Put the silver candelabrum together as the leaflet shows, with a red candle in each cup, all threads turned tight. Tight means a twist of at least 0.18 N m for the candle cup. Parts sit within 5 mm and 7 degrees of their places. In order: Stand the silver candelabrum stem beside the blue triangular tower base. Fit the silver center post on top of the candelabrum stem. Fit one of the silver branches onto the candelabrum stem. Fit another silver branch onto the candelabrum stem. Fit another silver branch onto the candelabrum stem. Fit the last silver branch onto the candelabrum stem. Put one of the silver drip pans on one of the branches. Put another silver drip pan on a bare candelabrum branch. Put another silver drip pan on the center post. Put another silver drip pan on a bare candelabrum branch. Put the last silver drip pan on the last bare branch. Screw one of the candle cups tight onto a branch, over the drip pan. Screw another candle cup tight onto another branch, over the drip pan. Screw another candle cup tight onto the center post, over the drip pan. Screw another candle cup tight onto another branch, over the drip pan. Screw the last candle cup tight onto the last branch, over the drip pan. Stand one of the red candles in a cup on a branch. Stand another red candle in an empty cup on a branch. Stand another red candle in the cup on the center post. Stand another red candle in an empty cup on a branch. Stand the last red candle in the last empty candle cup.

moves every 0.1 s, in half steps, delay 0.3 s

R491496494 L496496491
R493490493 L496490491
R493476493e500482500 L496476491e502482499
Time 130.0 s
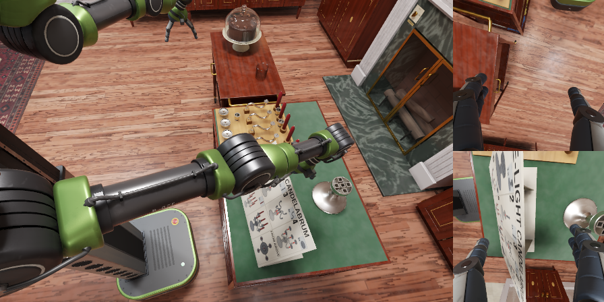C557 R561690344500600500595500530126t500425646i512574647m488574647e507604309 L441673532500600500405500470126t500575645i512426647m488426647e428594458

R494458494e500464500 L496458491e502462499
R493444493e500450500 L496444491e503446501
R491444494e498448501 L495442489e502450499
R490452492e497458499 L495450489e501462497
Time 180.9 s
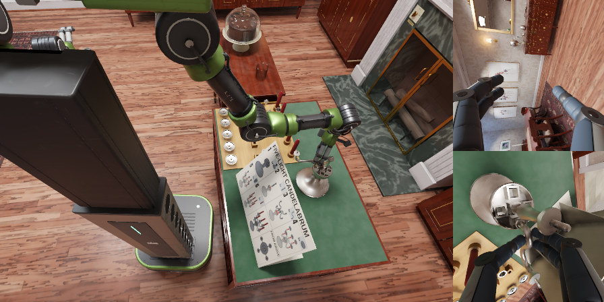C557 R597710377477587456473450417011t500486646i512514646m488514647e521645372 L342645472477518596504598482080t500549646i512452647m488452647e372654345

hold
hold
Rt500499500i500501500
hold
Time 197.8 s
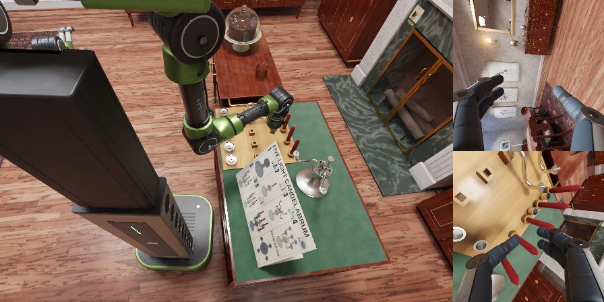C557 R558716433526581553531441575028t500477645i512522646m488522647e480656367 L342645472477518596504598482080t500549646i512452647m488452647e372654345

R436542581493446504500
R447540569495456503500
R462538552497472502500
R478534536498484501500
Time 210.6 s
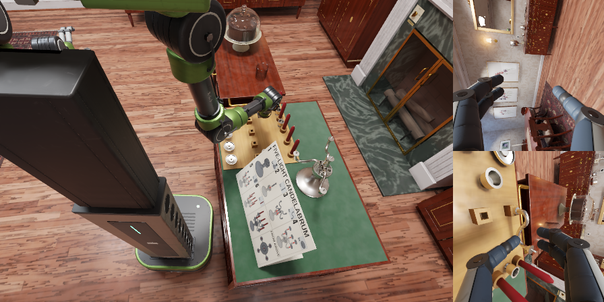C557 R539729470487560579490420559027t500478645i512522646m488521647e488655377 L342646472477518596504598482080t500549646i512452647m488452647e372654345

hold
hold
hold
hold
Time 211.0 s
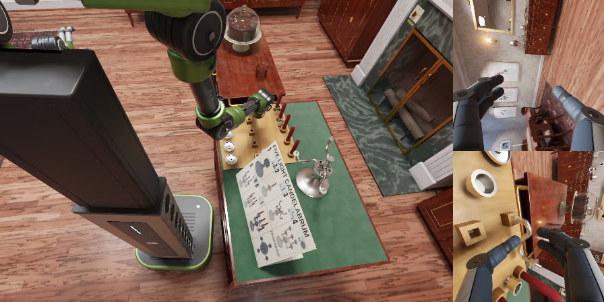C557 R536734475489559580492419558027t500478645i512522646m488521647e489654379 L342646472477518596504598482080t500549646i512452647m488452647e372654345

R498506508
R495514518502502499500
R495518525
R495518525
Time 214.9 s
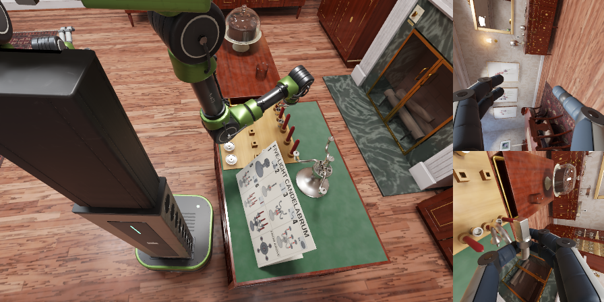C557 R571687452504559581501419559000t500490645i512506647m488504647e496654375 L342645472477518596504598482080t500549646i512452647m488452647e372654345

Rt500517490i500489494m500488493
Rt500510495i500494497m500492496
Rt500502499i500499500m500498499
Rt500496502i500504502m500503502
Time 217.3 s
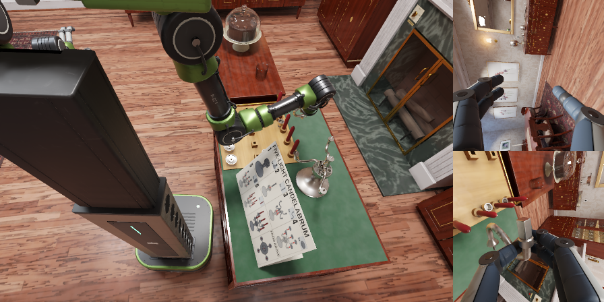C557 R584684438509559580504419559000t500496642i512502644m488501645e500653373 L342645472477518596504598482080t500549646i512452647m488452647e372654345

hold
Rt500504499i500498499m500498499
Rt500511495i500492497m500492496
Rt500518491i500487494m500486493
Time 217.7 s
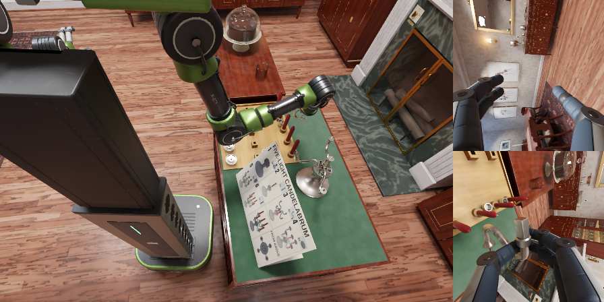C557 R584684437509559580504419559000t500492644i512505645m488503646e500653373 L342645472477518596504598482080t500549646i512452647m488452647e372654345

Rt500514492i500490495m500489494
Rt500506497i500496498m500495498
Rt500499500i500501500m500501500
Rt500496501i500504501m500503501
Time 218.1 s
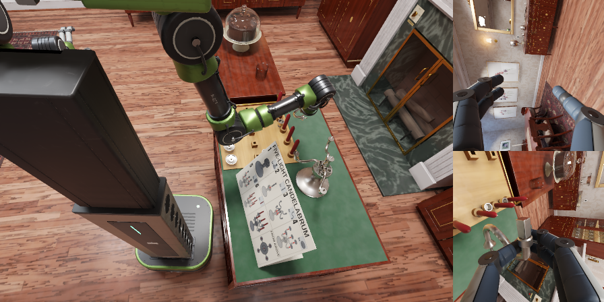C557 R584684437509559580504419559000t500496642i512502644m488501645e500653373 L342645472477518596504598482080t500549646i512452647m488452647e372654345

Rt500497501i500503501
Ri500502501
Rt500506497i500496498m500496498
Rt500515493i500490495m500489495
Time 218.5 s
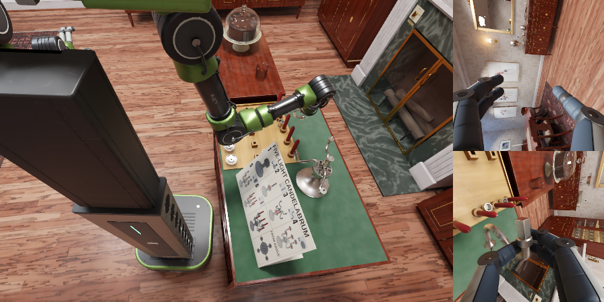C557 R584684438509559580504419559000t500493643i512504645m488503645e500653373 L342645472477518596504598482080t500549646i512452647m488452647e372654345

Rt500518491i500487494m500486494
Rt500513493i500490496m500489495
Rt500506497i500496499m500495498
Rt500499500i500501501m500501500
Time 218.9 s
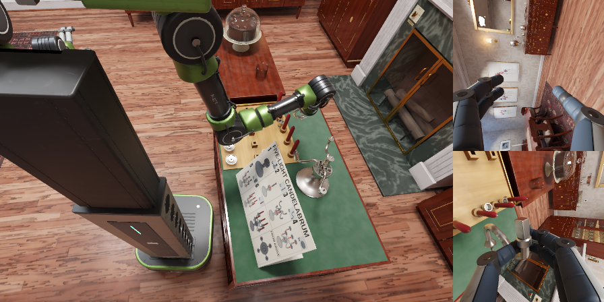C557 R584684438509559580504419559000t500496642i512502644m488501645e500653373 L342645472477518596504598482080t500549646i512452647m488452647e372654345

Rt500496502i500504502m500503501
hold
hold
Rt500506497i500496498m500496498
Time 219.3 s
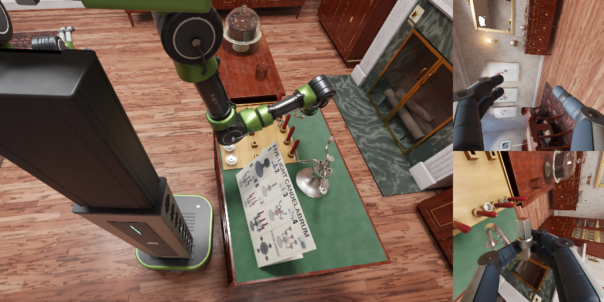C557 R584684438509559580504419559000t500494643i512503645m488502645e500653373 L342645472477518596504598482080t500549646i512452647m488452647e372654345

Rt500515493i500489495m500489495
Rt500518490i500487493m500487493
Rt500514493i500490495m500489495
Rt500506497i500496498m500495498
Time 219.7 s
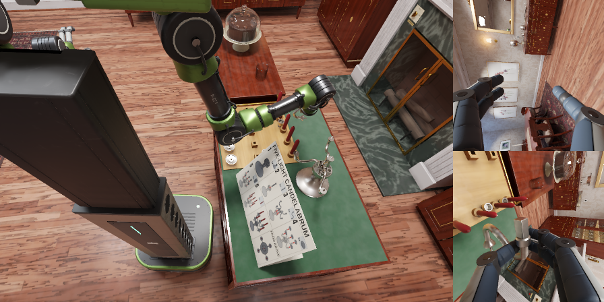C557 R584684437509559580504419559000t500493643i512504645m488502645e500653373 L342645472477518596504598482080t500549646i512452647m488452647e372654345

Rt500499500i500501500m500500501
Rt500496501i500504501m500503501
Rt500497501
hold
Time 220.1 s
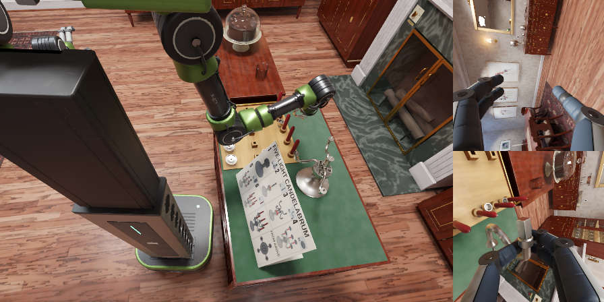C557 R584684438509559580504419559000t500496643i512502644m488502645e500653373 L342645472477518596504598482080t500549646i512452647m488452647e372654345

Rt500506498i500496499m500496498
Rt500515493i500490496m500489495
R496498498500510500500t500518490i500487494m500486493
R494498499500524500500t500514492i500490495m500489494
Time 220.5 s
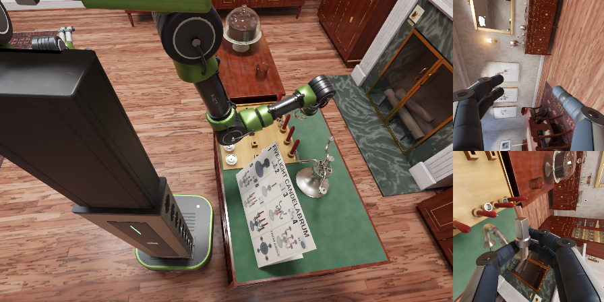C557 R584684437509559580504419559000t500492644i512505645m488504646e500653373 L342645472477518596504598482080t500549646i512452647m488452647e372654345

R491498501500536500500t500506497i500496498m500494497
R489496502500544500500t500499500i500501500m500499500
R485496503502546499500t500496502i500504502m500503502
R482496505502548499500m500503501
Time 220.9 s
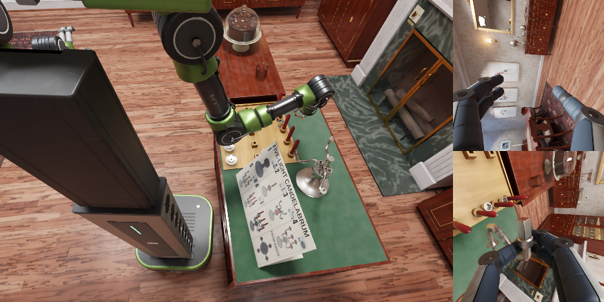C557 R584684438515559579509419558000t500496642i512502644m488501645e497654373 L342645472477518596504598482080t500549646i512452647m488452647e372654345

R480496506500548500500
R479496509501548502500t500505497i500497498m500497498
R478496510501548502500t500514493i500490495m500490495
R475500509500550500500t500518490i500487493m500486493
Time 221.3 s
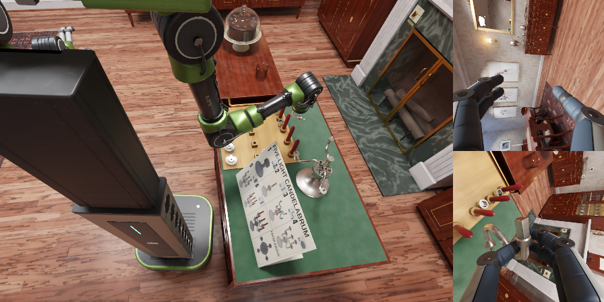C557 R582684439536559573523419554000t500492644i512505646m488503646e489655371 L342645472477518596504598482080t500549646i512452647m488452647e372654345

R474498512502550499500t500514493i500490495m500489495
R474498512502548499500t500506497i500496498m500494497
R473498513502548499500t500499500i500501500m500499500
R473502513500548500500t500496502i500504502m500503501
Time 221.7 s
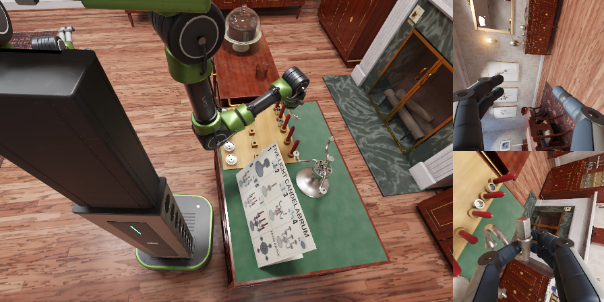C557 R579684440554559560538419545000t500497642i512502644m488501645e484656369 L342645472477518596504598482080t500549646i512452647m488452647e372654345

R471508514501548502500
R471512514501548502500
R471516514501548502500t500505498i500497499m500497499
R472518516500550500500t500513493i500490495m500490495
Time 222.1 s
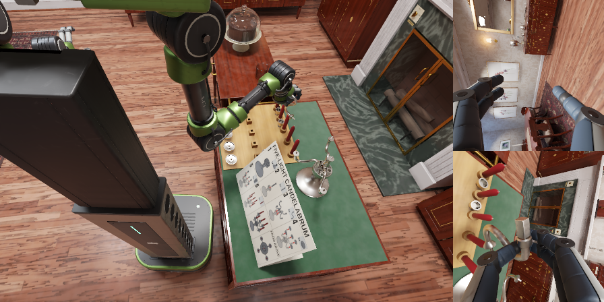C557 R575684442569558543549419533000t500493643i512504645m488503645e482656369 L342645472477518596504598482080t500549646i512452647m488452647e372654345

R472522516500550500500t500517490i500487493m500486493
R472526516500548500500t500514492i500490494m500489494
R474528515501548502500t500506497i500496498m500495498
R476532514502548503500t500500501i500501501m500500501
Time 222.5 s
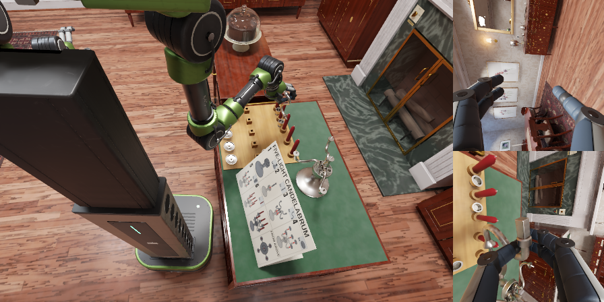C557 R571687445578559522556419518000t500495642i512502644m488502645e483656372 L342645472477518596504598482080t500549646i512452647m488452647e372654345

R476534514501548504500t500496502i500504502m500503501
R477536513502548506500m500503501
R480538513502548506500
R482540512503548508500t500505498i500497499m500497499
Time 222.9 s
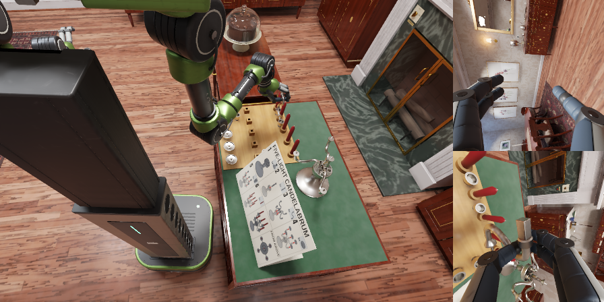C557 R567692447581559500559419501000t500495643i512503645m488502646e485655377 L342645472477518596504598482080t500549646i512452647m488452647e372654345

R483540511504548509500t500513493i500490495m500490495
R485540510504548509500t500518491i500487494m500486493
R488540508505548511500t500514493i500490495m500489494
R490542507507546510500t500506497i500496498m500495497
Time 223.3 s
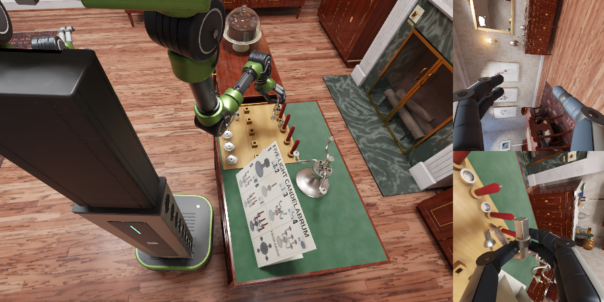C557 R564699449575562478560422484000t500493643i512504645m488503646e489653385 L342645472477518596504598482080t500549646i512452647m488452647e372654345

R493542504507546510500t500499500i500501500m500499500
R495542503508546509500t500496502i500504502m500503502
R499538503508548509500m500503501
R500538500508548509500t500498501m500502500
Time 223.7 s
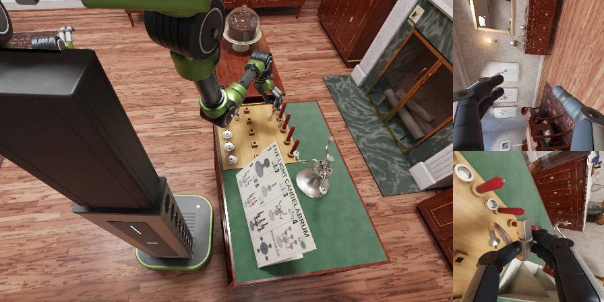C557 R562707450563567461557425466000t500496642i512502644m488502645e494651392 L342645472477518596504598482080t500549646i512452647m488452647e372654345

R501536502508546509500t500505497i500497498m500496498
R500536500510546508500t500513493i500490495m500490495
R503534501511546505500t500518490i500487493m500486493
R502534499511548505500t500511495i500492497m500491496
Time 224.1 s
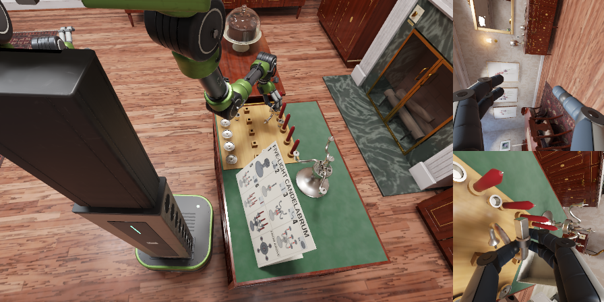C557 R561714451547571448549430448000t500492644i512505646m488504646e499647399 L342645472477518596504598482080t500549646i512452647m488452647e372654345

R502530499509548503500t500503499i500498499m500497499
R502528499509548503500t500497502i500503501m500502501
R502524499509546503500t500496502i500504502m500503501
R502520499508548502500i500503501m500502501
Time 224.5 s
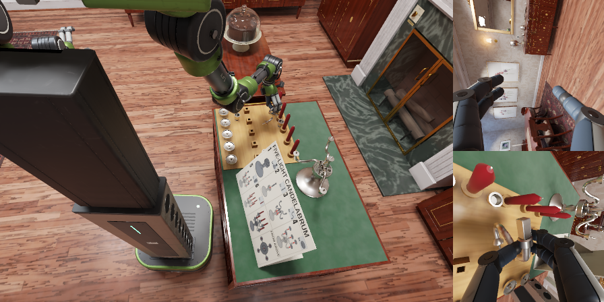C557 R562720451530575441535434433000t500496642i512502644m488501645e504644403 L342645472477518596504598482080t500549646i512452647m488452647e372654345

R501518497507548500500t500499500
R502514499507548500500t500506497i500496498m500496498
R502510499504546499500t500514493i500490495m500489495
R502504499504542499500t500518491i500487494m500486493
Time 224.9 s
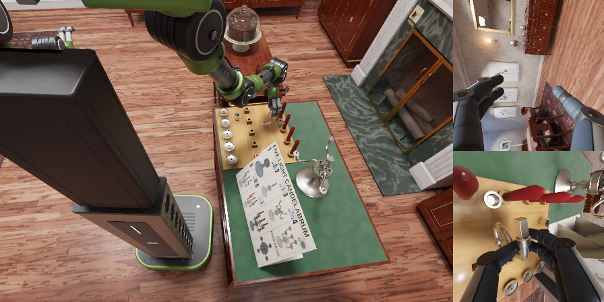C557 R562725451512578439516438423000t500491644i512505646m488504646e509641406 L342645472477518596504598482080t500549646i512452647m488452647e372654345

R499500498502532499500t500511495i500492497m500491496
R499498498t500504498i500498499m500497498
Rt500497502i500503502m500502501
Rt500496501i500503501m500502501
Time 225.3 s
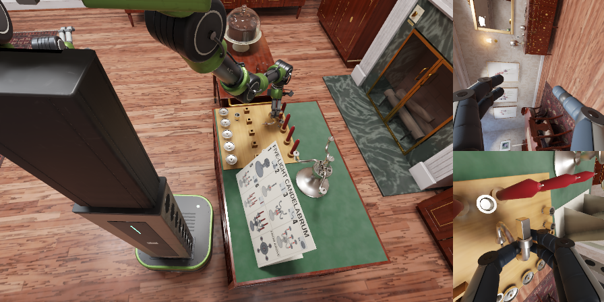C557 R562727451496580440495439421000t500497642i512502644m488501645e513638408 L342645472477518596504598482080t500549646i512452647m488452647e372654345

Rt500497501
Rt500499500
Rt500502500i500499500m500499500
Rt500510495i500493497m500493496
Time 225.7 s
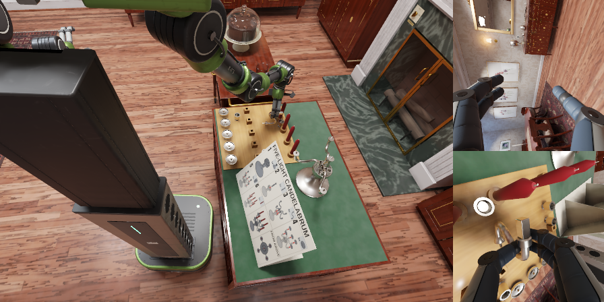C557 R562727451493580440491440421000t500493644i512504645m488503646e513638409 L342645472477518596504598482080t500549646i512452647m488452647e372654345

Rt500517491i500488494m500487493
Rt500516491i500488494
Rt500508496i500495497m500493497
Rt500501500i500500501m500499500
